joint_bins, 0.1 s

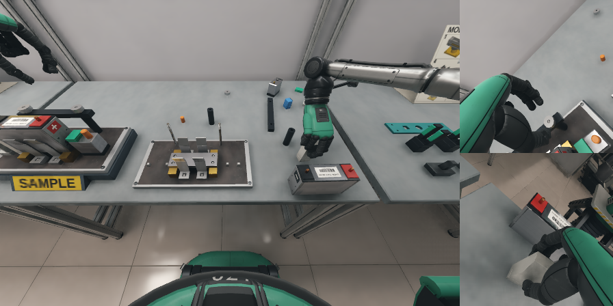R joints 105 43 -110 82 117 -108 -148, 450 -255 60, 0 1 -100, -100 -10 0, 30, tips 15 23 124, 24 68 125, 6 69 125, -10 40 66, -22 39 59. L joints 72 81 -35 97 88 -84 3, 494 437 274, 0 0 -100, -98 17 0, 36, tips 15 -21 124, 24 -72 125, 7 -72 126, -10 -40 66, -22 -39 59. Torso joints 241. Base. Head 0 45. Camera 136 0 435, 61 0 -79, 0 -100 0

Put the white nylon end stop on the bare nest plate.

128 128 128 128 128 128 128 61 128 129 128 128 128 128 128 126 128 128 128 128 128 128 128 128 128 128 128 128 128 128 97 128 128 128 128 128 128 128 128 128 128 128 128 128 128 128 128 128 128 128 128 128
